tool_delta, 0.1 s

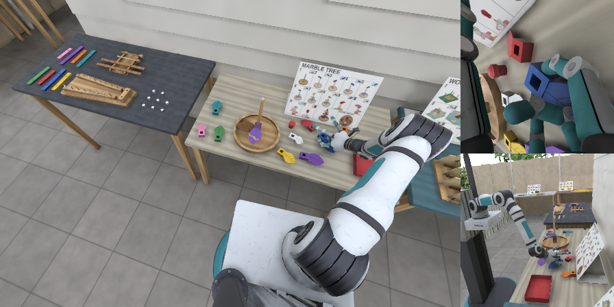R 520 886 594, -36 61 70, -30 64 -71, 85, tips 0 -107 139, 23 -8 148, -12 -17 93, -15 19 148, -97 -32 140. Camera 1649, 0 88 48, 100 0 0

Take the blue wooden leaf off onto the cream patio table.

R508510509500501501486t500500500i486508493m500500500r512489492l500500500
